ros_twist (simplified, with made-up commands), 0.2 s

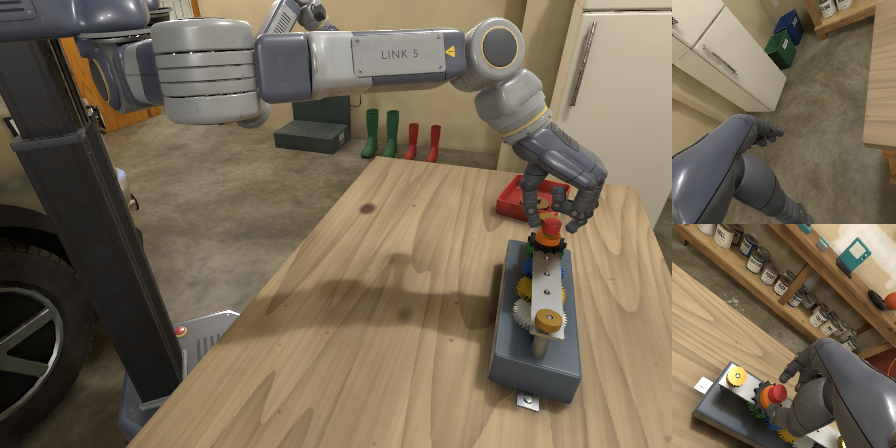R 581 -574 135, 1 -2 -100, 74 -67 2, 16, tips 15 25 124, 16 69 125, 7 44 71, -10 41 64, -22 39 57. L 542 133 186, 0 0 -100, -100 0 0, 96, tips 15 12 123, 21 -106 124, 4 -106 125, -13 -107 122, -28 -104 102. Base. Camera 174 -912 429, 25 81 -53, 95 -32 -5

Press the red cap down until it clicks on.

right_twist: {linear: {x: 0.003, y: 0.000, z: 0.047}, angular: {x: 0.07, y: 0.03, z: 0.00}}
right_gripper: {position: 0.016}
right_thumb: {thumb_x: 0.000, thumb_y: 0.000, thumb_z: 0.000}
right_index: {index_x: 0.000, index_y: 0.000, index_z: 0.000}
right_middle: {middle_x: 0.000, middle_y: 0.000, middle_z: 0.000}
right_ring: {ring_x: 0.000, ring_y: 0.000, ring_z: 0.000}
right_little: {little_x: -0.002, little_y: -0.001, little_z: 0.007}
left_twist: {linear: {x: 0.000, y: 0.000, z: 0.000}, angular: {x: 0.00, y: 0.00, z: 0.00}}
left_gripper: {position: 0.096}
left_thumb: {thumb_x: 0.000, thumb_y: 0.000, thumb_z: 0.000}
left_index: {index_x: 0.000, index_y: 0.000, index_z: 0.000}
left_middle: {middle_x: 0.000, middle_y: 0.000, middle_z: 0.000}
left_ring: {ring_x: 0.000, ring_y: 0.000, ring_z: 0.000}
left_little: {little_x: 0.000, little_y: 0.000, little_z: 0.000}
cmd_vel: {linear: {x: 0.000, y: 0.000}, angular: {z: 0.00}}
